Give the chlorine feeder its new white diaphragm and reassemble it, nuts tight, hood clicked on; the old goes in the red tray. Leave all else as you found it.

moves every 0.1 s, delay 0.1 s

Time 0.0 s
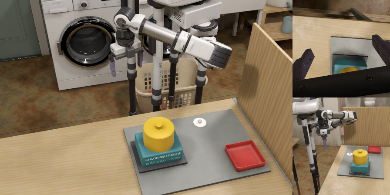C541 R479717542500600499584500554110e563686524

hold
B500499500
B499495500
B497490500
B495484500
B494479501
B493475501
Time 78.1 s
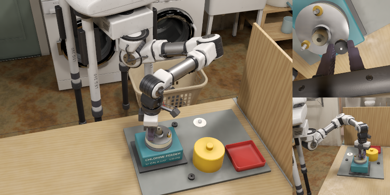C541 R503744478500600499504499400023e560691548

R500500500501467500507
hold
hold
hold
R500500500500500500500
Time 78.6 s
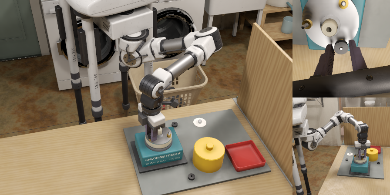C541 R503744478500600500552500414033e558686549

hold
hold
R500500500500523500500
R500500500500546500500
R500500500500555500500e507524493
R500500500500555500500
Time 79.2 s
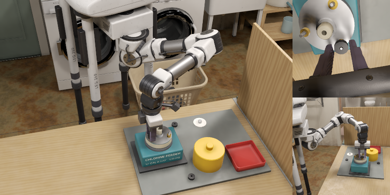C541 R503744478500600500521500402030e560689548

R500501500500555500500
R500500500499555500500
R500500500499555500500
R500500500500555500500
R500501500500555500500e500506497
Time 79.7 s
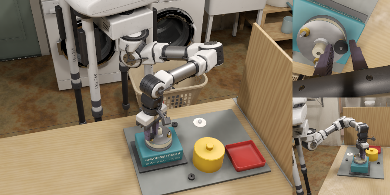C541 R503744478500600499426500432030e562700545

R500500499499555500500
R500500500499556500500e501504499
R500500500500556500500e500496501
R500500500500555500500
R500500500499555500500e499496501
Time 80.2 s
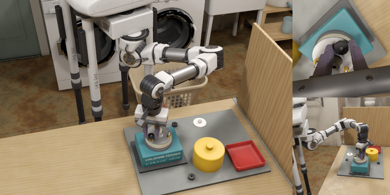C541 R503744478500600500404500530030e562702544

R500500500499555500500
R500500501500555500500e500502499
R500500500500555500500e499497500
R500500500499555500500
R500500500499555500500e500500500
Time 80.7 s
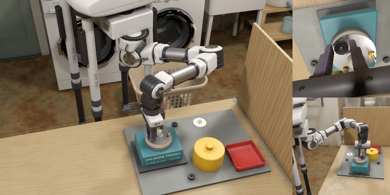C541 R503744478500600500476500597030e562702544

R500500500500556500500e499497500
R500500500500555499500
R500500500499555500500e500499501
R500500500500555500500
R500500500500555500500e499497500
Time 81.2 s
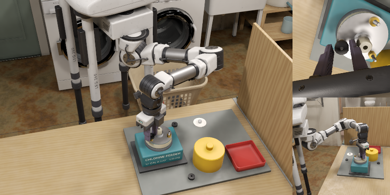C541 R503744478500600500572500570030e562702544

R500501500500556500500e499495501
R500500500499555500500
R500499500499552500500
R500500500500547500480
R500501500500531500500
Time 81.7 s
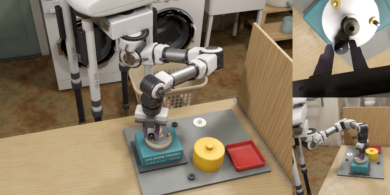C541 R503744478500600500597500475030e562704543

R500500500500515500500
hold
R500500500500501500500
hold
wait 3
R500500500500477499500
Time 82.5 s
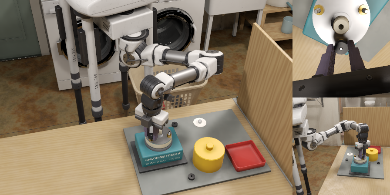C541 R503744478500600500585500447024e562707542

R500499500500454499500
R500499500500446500500
R500499500500445500500
R500499500501445500500
R500499500501445500500
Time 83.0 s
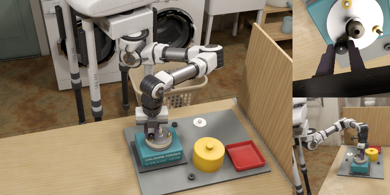C541 R503744478500600500598500519024e562701545

R500499500501445500500e496478507
R500499500500445500500
R500499500500444500500e498493502
R500499500501444500500
R500499500501445500500e499499499
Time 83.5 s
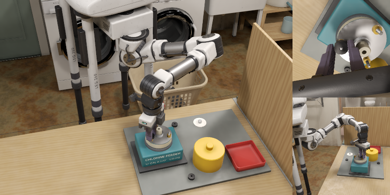C541 R503744478500600499533500594024e561692547

R500499500501445500500e500500499
R500499500501445500500e500502498
R500499500501445500500e500501499
R500499499501444500500e500502498
R500499499501444500500e500500499
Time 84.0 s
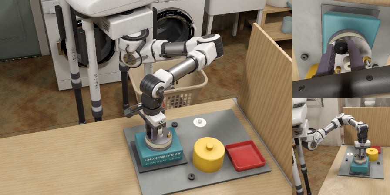C541 R503744478500600499436501577024e561692547

R500499499501445501500e499497501
R500499499500445501500e500501500
R500499499500444500500e500501500
R500499499500444500500e500502499
R500499499500445501500
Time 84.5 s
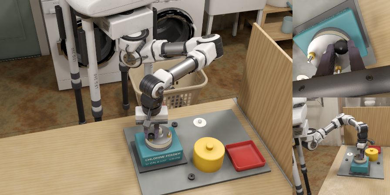C541 R503744478501600500404500473024e560692547

R500499499500445501500e500500500
R500499499500445500500e501501500
R500499499500445500500e501504498
R500499499500444501500e500499500
R500499499500444501500e498493502
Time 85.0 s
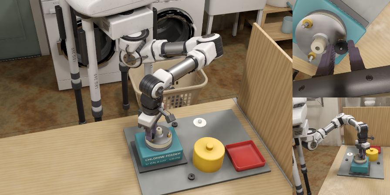C541 R503744478501600500464500407024e560692547

R500499500500445500500e499497501
R501499500501449500510
R500499500501468500506
R500500500500488500500
hold
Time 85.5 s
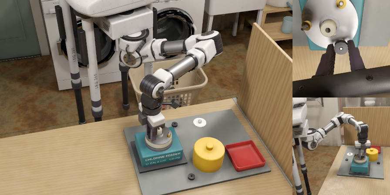C541 R503744478500600500550500413024e559689548

hold
hold
hold
hold
hold
hold
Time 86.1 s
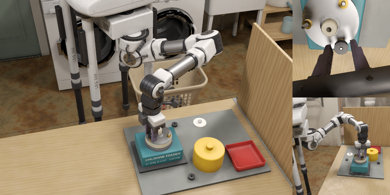C541 R503744478500600500551500414030e559689548

hold
hold
R500500500500523500500e503512496
R500500500500546500500
R500500499500554500500
R500500500499555500500
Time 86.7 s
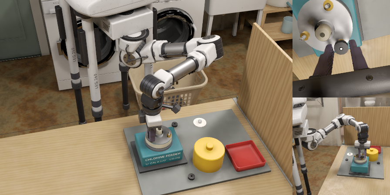C541 R503744478500600500510500401030e561693547

R500500500499555500500e504520494
R500500500499555500500
R500500500500555500500
R500500500500555499500e500501499
R500500500499553500500
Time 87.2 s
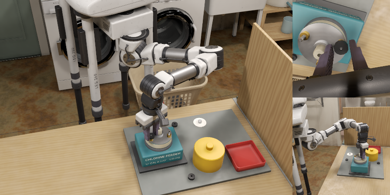C541 R503744478500600500420500440030e562703544

R500500500499547500480e500499501
R500500500500531500500
R500500500500515500500
R500500500500505500500
hold
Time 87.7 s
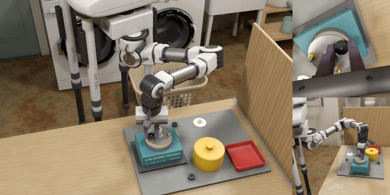C541 R503744478500600500400500496024e562703544

R500500500500500500500
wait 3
R500500500500477500500
R500500500500454500500
R500499500500445500500
R500499500501445500500
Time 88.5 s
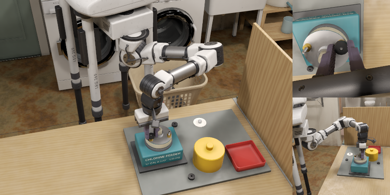C541 R503744478500600499411500454023e562699545

R500499500501445500500
R500499500501445500500e498490503
R500498500501445500500e499498500
R500498500501445500500
R499498500501444500500e495483504
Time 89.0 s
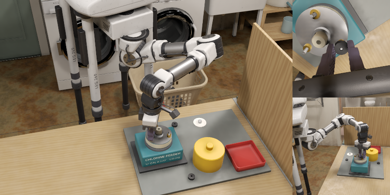C541 R503744478500600500494500400023e560692547

R500498500501448500500e498495500
R500500500500468500500e502505499
R500501500500489500500
hold
hold
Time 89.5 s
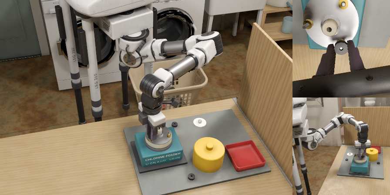C541 R503743478500600500552500414023e560690548

R500493500
R500486499500503500500
R500485496500510500500
R500488491500516500500
R499497478500519500500
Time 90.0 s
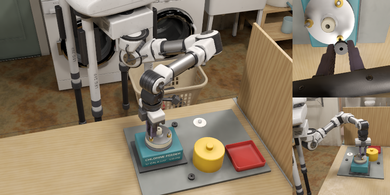C541 R503738477500600500543500410023e559688548

R499506465500520500500
R498516456500520500500
R499524453499519500500e484523464
R499533456499519500500
R499540461499520499500
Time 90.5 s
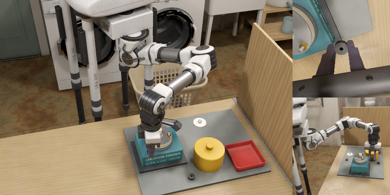C541 R503747454499600501504501400023e551699529

R499546469499520499500
R499549477499520500500
R499545487499519500500
R499537494499518500500
R500525498499513500500
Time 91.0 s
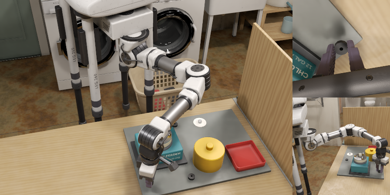C541 R503768443500600501471501404023e547710521

R500515500499506500500
R500508501
hold
hold
R500502500
R500500500501500500511
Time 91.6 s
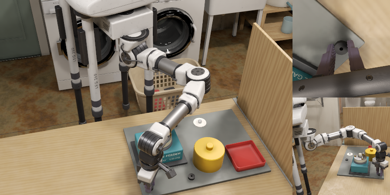C541 R503773443500600499462499407023e548714521

hold
hold
hold
hold
hold
R501488500500505500500
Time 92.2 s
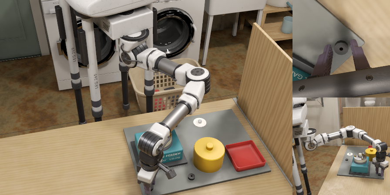C541 R503774443500600500462500407034e547714521

R501473501500511500500
R501459505500515500500
R502451510500517501500
R505450519500518501500
R506455529500519500500e514482521
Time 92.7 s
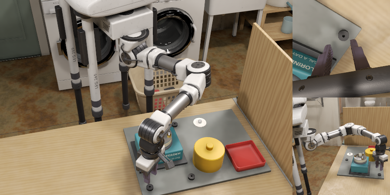C541 R503758445500600500444500417034e548706523

R508462539500518500500e519487527
R509469545500518500500
R511477550500518500500
R511484552500518500500
R510492548501518500500e520497538
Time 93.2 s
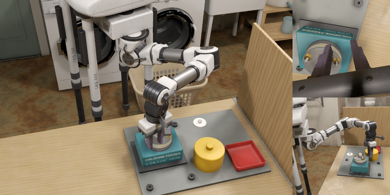C541 R507738467500600499419500441034e558699539

R508498541501518500500e515493536
R504504527501518501500e510497524
R502509513501517501500
R501508504501511500500
hold
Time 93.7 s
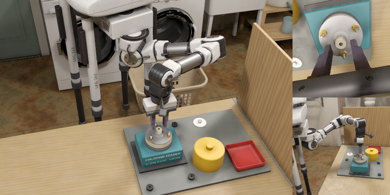C541 R510738485500600500404500471034e565698554

hold
hold
R500506499
R500511500
R499512500
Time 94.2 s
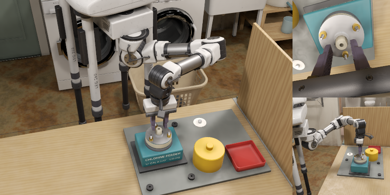C541 R510741485500600500403500475034e566700554

R499511500
hold
R500502500
hold
R500500500500500500475
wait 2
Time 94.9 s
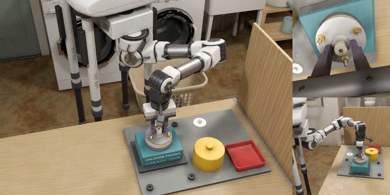C541 R510744485500600500403500474034e566701554

hold
hold
hold
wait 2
R500492500
R501483500
